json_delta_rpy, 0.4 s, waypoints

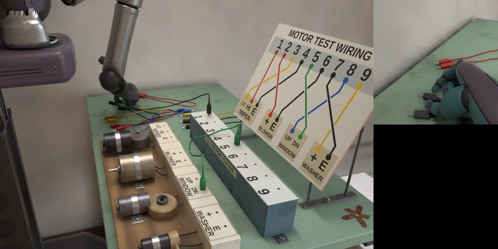R 312 311 13, -25 62 -74, 93 37 0, 8, tips 17 30 124, 16 63 125, 6 43 74, -10 40 66, -22 39 60. Base. Camera 148 -930 489, 30 85 -43, 94 -33 0

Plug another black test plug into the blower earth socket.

{"arm": {"position": {"x": -0.7, "y": 0.2, "z": -5.4}, "rotation": {"roll": -0.4, "pitch": 0.1, "yaw": 0.0}, "grip": 0.00, "thumb": {"thumb_x": -0.6, "thumb_y": 16.8, "thumb_z": -6.0}, "index": {"index_x": 1.2, "index_y": -14.5, "index_z": -5.1}, "middle": {"middle_x": 0.0, "middle_y": 0.0, "middle_z": -3.0}, "ring": {"ring_x": 0.0, "ring_y": 0.0, "ring_z": -3.0}, "little": {"little_x": 1.1, "little_y": 0.0, "little_z": -3.1}}, "base": {"forward": -0.1, "left": -0.1, "turn_left": 0.0}}
